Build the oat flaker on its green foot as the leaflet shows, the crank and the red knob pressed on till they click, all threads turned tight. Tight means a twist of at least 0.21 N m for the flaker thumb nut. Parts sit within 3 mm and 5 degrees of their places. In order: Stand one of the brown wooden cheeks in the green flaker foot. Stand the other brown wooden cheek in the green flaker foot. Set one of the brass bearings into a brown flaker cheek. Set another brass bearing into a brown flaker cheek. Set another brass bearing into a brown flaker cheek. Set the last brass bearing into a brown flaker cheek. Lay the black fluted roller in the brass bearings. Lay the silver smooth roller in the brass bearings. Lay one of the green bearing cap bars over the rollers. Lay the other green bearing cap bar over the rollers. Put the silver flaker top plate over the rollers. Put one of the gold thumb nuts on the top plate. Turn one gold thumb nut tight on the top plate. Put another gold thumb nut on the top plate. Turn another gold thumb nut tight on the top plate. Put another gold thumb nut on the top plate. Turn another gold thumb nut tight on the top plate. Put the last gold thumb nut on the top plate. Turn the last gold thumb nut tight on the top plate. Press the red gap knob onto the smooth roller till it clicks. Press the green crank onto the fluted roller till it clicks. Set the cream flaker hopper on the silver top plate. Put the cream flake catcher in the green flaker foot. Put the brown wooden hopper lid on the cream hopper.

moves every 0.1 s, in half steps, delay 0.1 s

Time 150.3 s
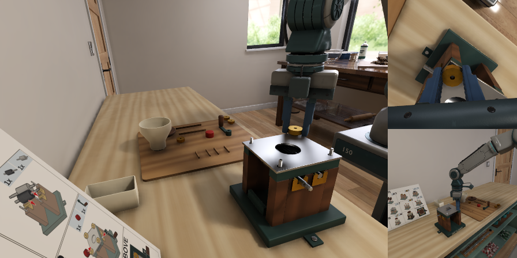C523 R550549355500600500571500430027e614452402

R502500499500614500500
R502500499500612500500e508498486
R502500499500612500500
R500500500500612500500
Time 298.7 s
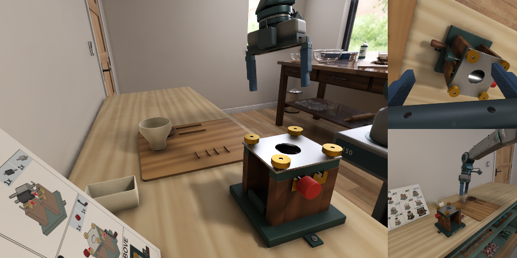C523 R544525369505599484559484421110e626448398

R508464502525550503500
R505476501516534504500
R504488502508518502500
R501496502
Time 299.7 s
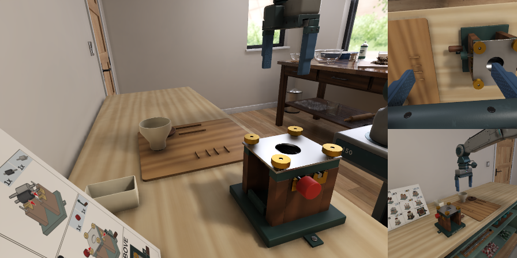C523 R545518370500600500530500405110e629447396

B494500483
B490500472
B487500463
R501500502 B484501455
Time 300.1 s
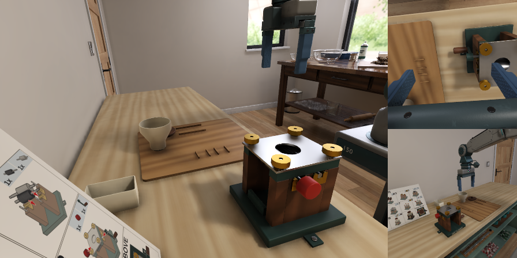C523 R546518377501600500525500403110e632447400

B481501447
R499500503 B478501441
B476501435
B474502429
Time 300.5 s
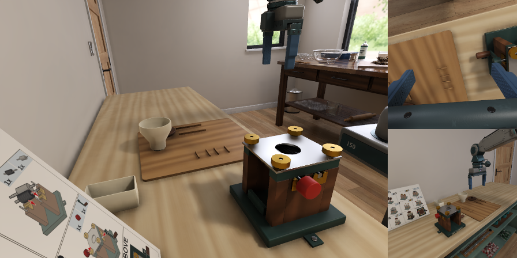C523 R552518399501600500509500400110e640447407

R501500502 B472502423
B471502420
B470502418
B469503415
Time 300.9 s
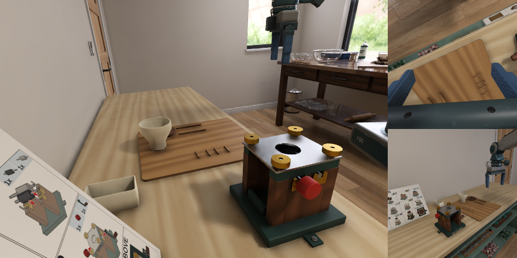C523 R565518427500600500487500401110e654447415

B468503414
B469503416
B470503419
B471503421
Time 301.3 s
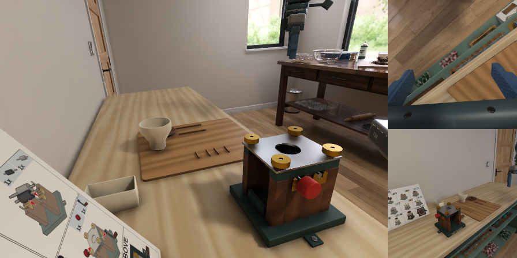C523 R587518454500600500463500407110e670447421

B471502424
B473502429
B475502433
B477502438
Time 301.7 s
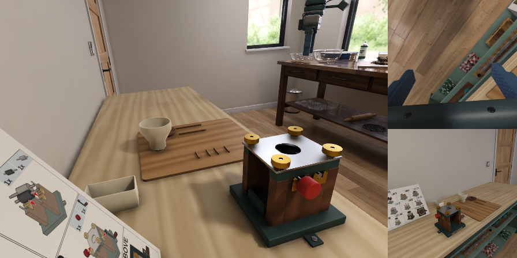C523 R612518472500600500443500418110e685447421

B480502446
R499500498 B483501454
B486501462
R497500499 B489501469
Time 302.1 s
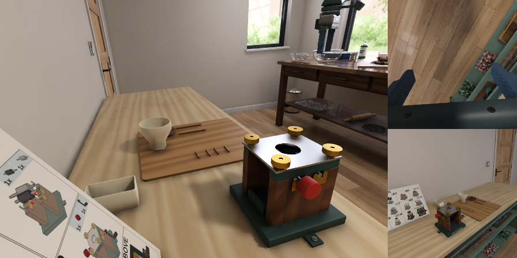C523 R631518481500600500431500428110e695447420

B492501477
B495501487
R497500499 B500501495
B509501499
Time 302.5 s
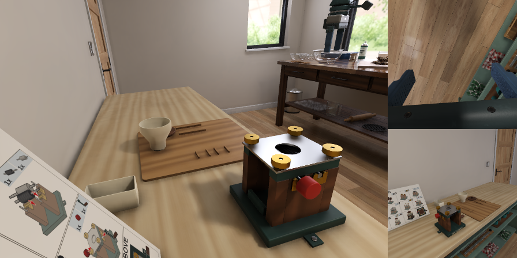C523 R638518484500600500427500431110e698447420

B521501499
B534501497
B545500494
B554500493
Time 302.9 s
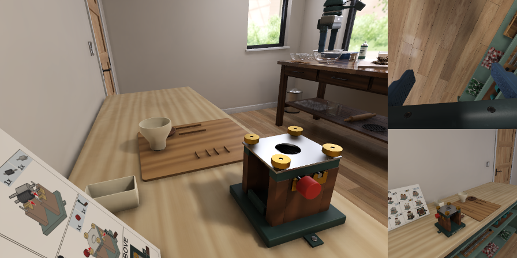C523 R630518490500600500428500431110e689447429

B560500494
B564500495
B567499495
B566499495
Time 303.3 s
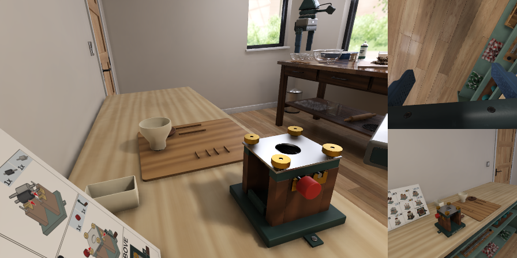C523 R613518509500600500428500431110e670447448

B563499497
R502500499 B558499498
B550499499
B541499499
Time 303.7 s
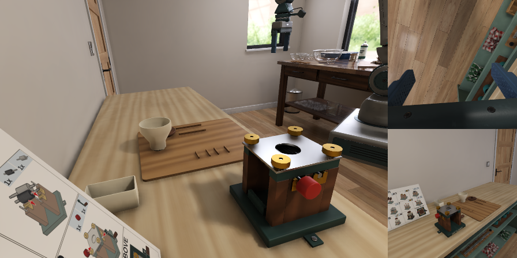C523 R595518528500600500427500432110e654447466

B529499500
B517499500
B506499503
B503499509
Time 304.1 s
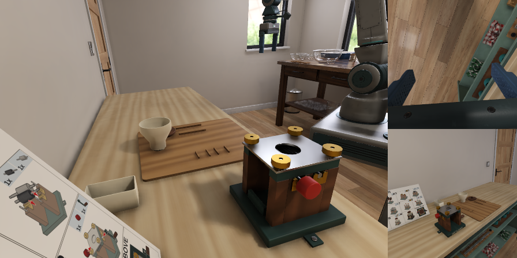C523 R588518537500600499427500432110e648447472

B505499518
B510500528
R497502499 B514500537
B518500546
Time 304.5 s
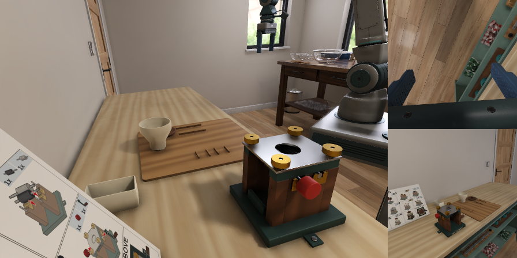C523 R581518534500600500431500428110e643447473

B521500553
B523501561
R497500499500498500500 B526501567
B528501573
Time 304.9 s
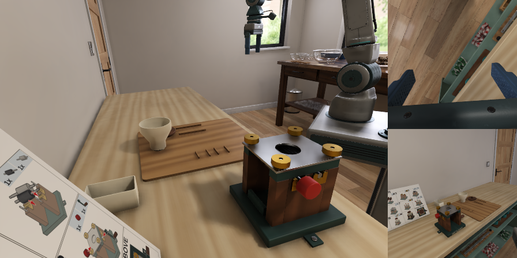C523 R562518525500600500443500418110e631447474

B530502578
R500500500 B531502584
B533502586
B533503586
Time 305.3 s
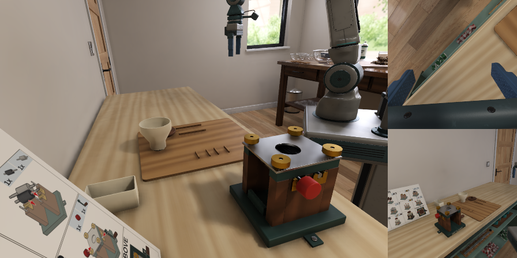C523 R536518507500600500463500407110e615447473

B534503588
B533503587
B533503584
B532503582
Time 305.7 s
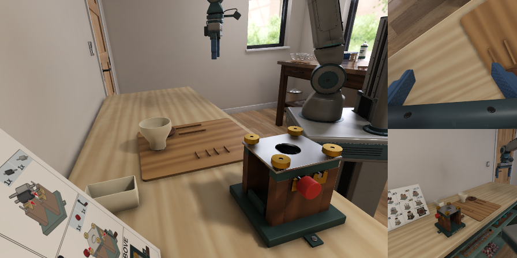C523 R513518481500600500487500401110e598447468

B530503577
B528502570
B526502564
B523502557
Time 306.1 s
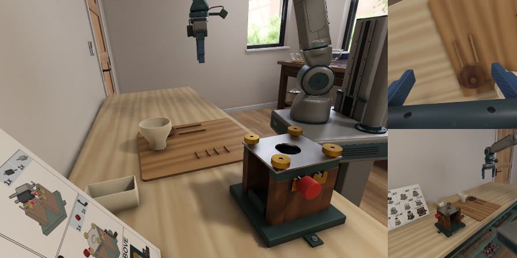C523 R499518453500600500509500400110e585447460

B520502551
B517501542
B514501533
R499500503 B510501524
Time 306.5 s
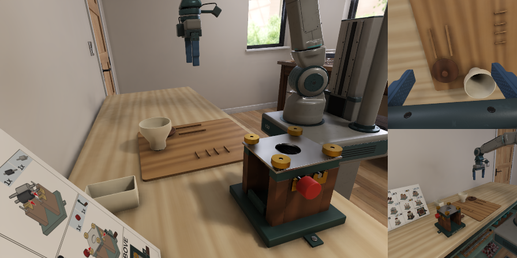C523 R493518434500600500523500403110e578447453

B506501515
R500498504500502500500 B502501507
hold
R501500502
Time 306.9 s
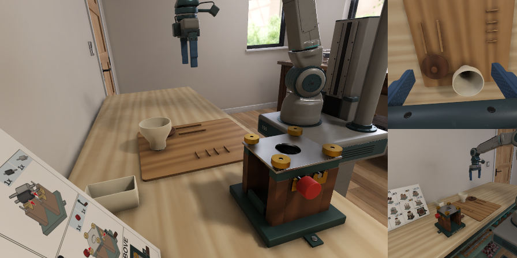C523 R492518429501600500526500403110e577447452

hold
hold
hold
R489512493 B500500500
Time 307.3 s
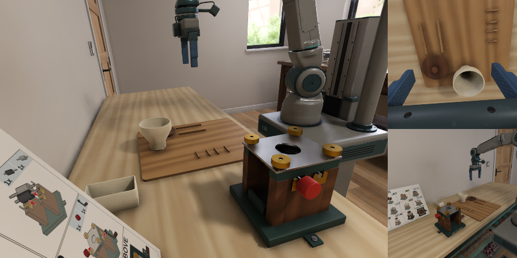C523 R492518429500600500526500403110e577447452

R474528483
R455550471500498500500
R441564461500496500500
R433576454
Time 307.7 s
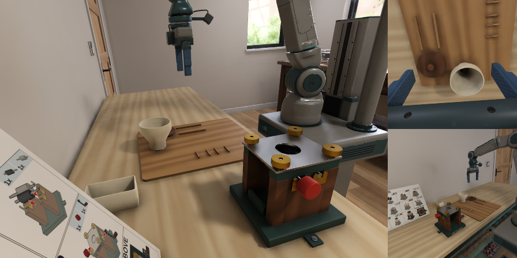C523 R484527424501600500527500404110e566450451

R427580453498496501500
R430578454498496501500
R437570458
R453554468
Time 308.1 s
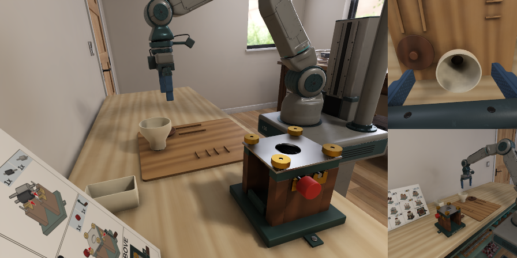C523 R470544414501600500529500404110e548460447

R469534479501498502500
R485516490
hold
hold
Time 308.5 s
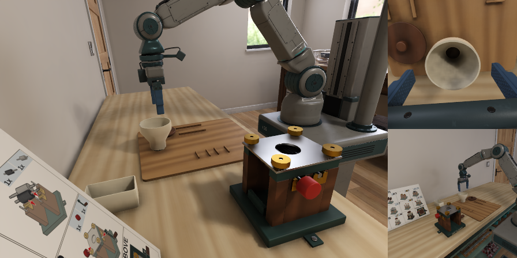C523 R466549411500600501530501405110e543463445

hold
hold
R492518498
R484536496497500499500
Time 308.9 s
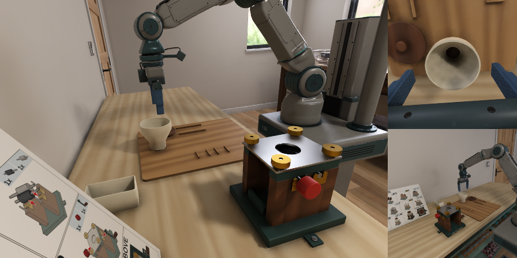C523 R465550411500600501530501405110e543464445

R481552495
R485552498
R492548498
R496540498
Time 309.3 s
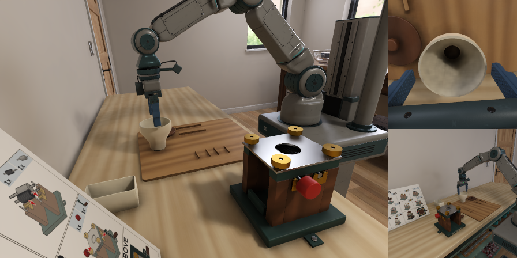C523 R462560410501600500530500405110e537468444

R500532500
R501526502
R500516500
hold
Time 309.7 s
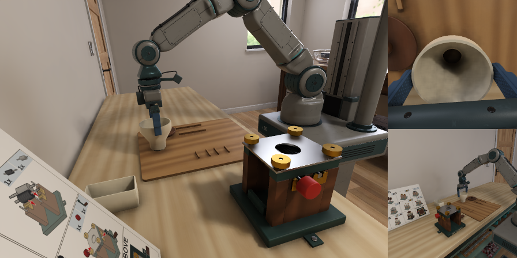C523 R462566410501600500530500405110e535470444

hold
hold
R500500500500500500490
hold
hold
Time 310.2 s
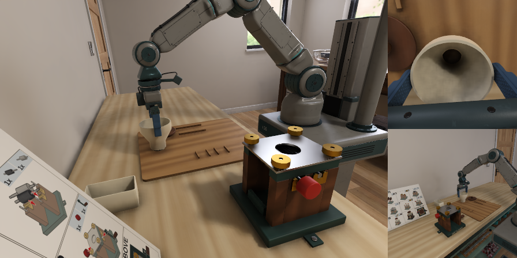C523 R462566410500600500530500405103e535470443

hold
R502488499500500500496
R505468497
R523446484
R552432462
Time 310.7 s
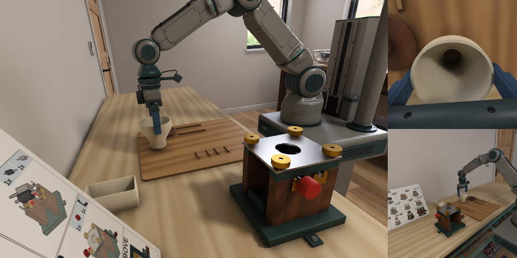C523 R463562410500600500530500405103e538467443

R576428445
R587428436502502499500
R592430435
R591430434
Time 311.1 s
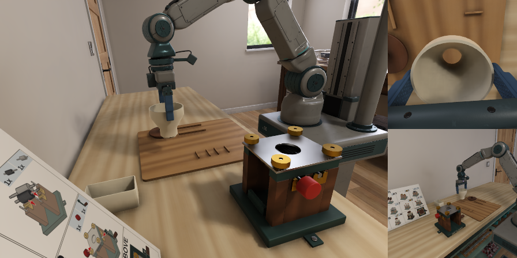C523 R478547398500600500529500404103e553458440

R592430432
R591430434
R591432434
R592432432500502500500
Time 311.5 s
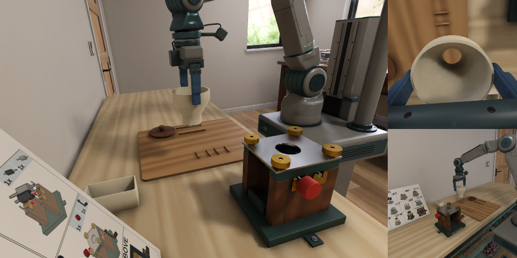C523 R498532384500600500529500404103e566452438

R594438431
R599452428
R599474428
R597494428
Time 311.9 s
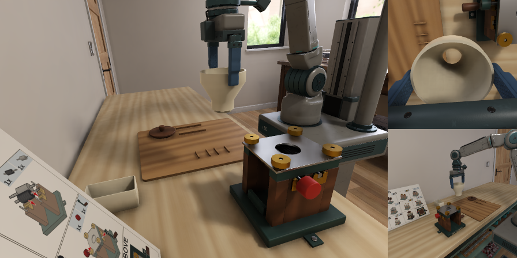C523 R518521370500600501528500404103e575449437

R582508439
R560514457
R535512477
R513506490
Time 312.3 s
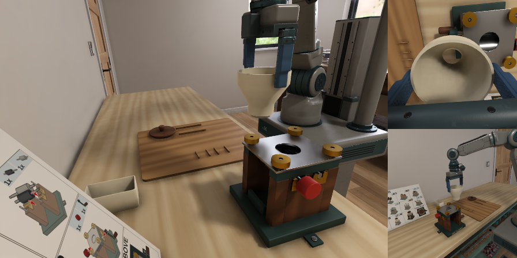C523 R534522358500600501528501404103e578449434

hold
hold
hold
hold
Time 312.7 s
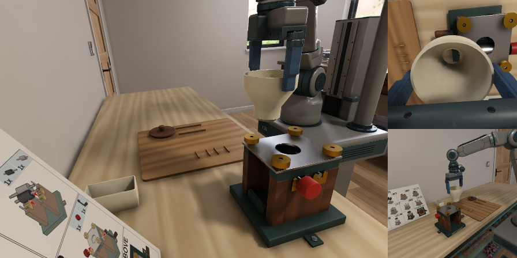C523 R535523358500600501528500404103e578449434

R505506478501500495500
R510512454504500491500
R512520427505500485500
R515524416504500484500
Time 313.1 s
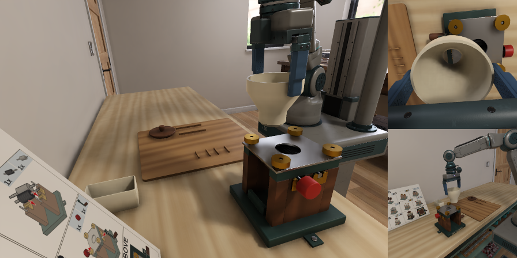C523 R537525349507600503528501404103e571453427

R514532433502500485500e447540443
R507534461501500490500
R502526487
R501516497
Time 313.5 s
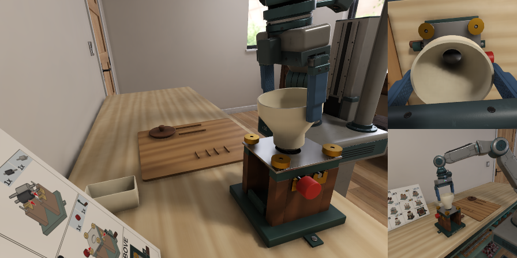C523 R538532339514599505528501404103e563459418

R497508499
R493504500499500503500
R498502501498500508500
R507502503496500516500
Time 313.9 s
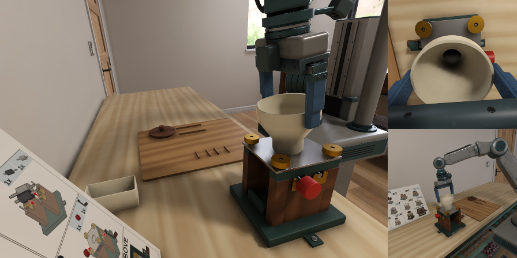C523 R538533339512599504528501404104e564459418

R511504503495500519500
R511504503496500516500
R508504502496500509500
R505502501498500504500
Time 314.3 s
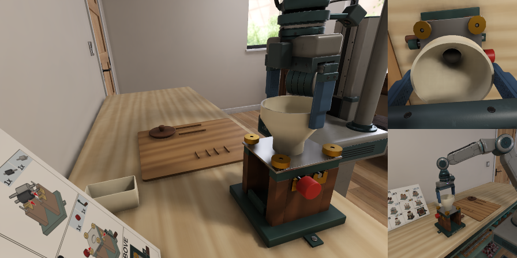C523 R540534340500600501528501404103e569455421

R503502501
hold
hold
R501502502500500500510
hold
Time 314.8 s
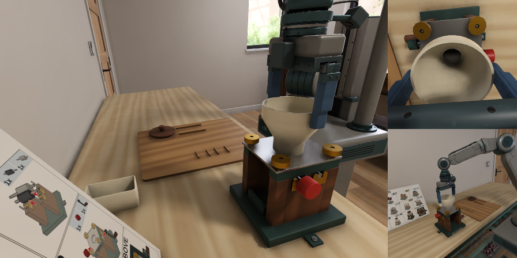C523 R540534340499600500528500404103e570455422

hold
hold
R500488500
R500468500
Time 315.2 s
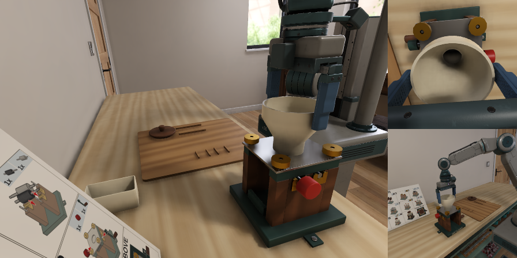C523 R540534340499600500528500404110e570455422

R497444499
R494426501
R467442504499500503500
R421488508500500507500
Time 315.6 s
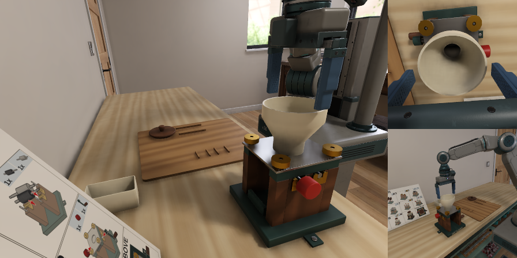C523 R539522340499600500528500404110e571454423

R385528511499500510500
R372542512497498511500
R375540513496498512500
R376540514496500512500
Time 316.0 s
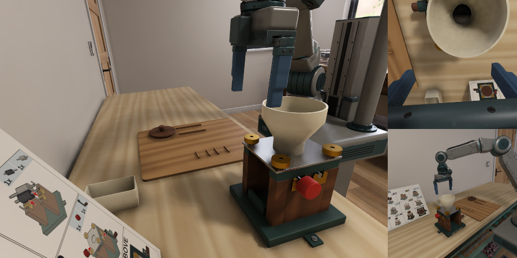C523 R516527342492600498529501404110e562459420

R376544512496500512500
R376544512497500514500
R379548512496500512500
R383556512497500511500
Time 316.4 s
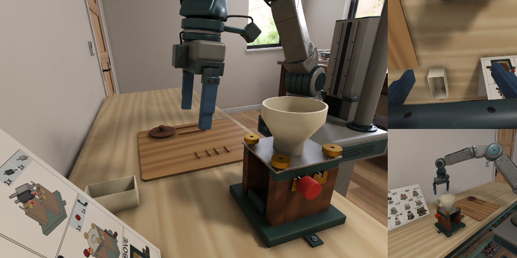C523 R490536344484599496529501404110e550467417

R391568512497500511500
R399578510496500509500e438558491
R407584509497500507500
R419590509499500505500
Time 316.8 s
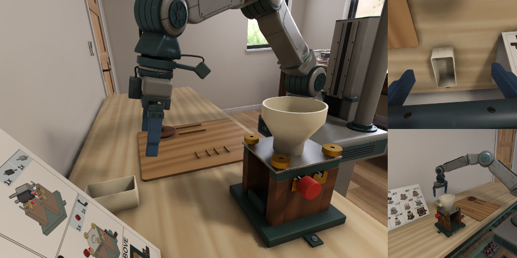C523 R468551346478597494529501404110e537479415

R438580505
R460558503499500503500
R476532503
R492512502
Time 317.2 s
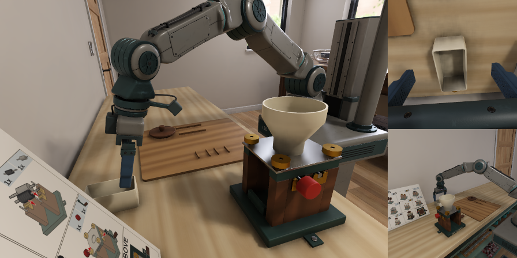C523 R456565348476597494529501404110e531488413

R498502501
hold
hold
R496514498498500501464
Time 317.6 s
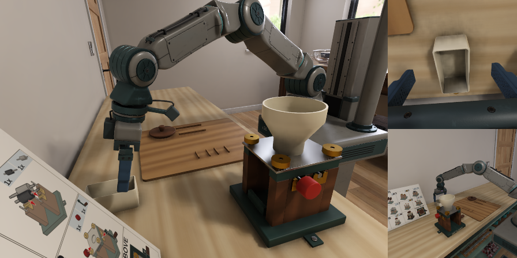C523 R455567348476597494529501404110e531489413

R492532495
R488548496
R485554495
R486552497
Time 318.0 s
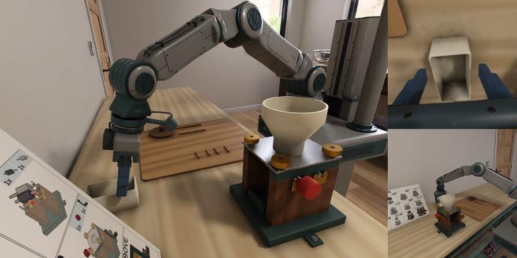C523 R453576347475597493529501404074e528494411

R489544497
R492532498
R493524497
hold
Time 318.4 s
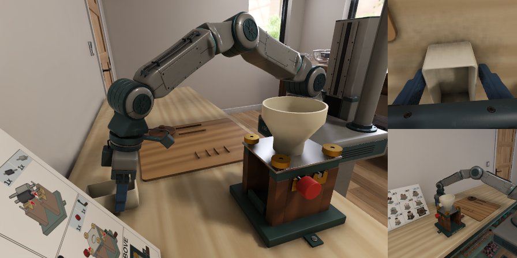C523 R451583346475597493530501404074e526499409

hold
R500498500
hold
R500500500502500499473
